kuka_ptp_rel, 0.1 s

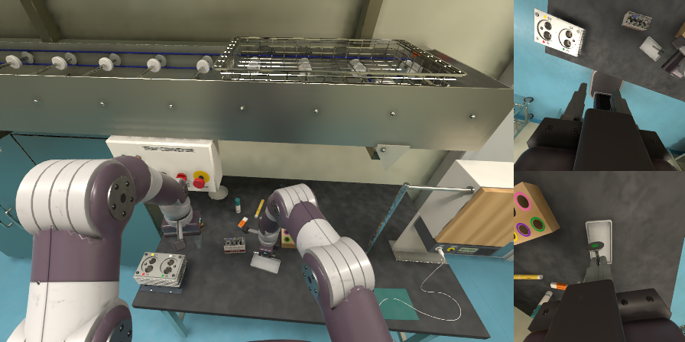R joints -13 59 24 76 -1 15 121, 501 -88 100, 10 2 -100, -95 29 -9, 4. L joints -5 16 19 107 0 38 4, 419 159 345, 0 0 -100, 0 -100 0, 46. Torso joints 774. Base. Camera 28 -7 959, 75 -7 -66, -9 -100 0

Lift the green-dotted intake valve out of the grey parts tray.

R: PTP_REL {A1 -0.14, A2 -3.42, A3 2.07, A4 2.77, A5 -3.25, A6 -4.38, A7 -1.46}
R: GRIP(0.0)
L: PTP_REL {A1 0.00, A2 0.05, A3 -0.01, A4 -0.06, A5 0.00, A6 0.03, A7 -0.01}
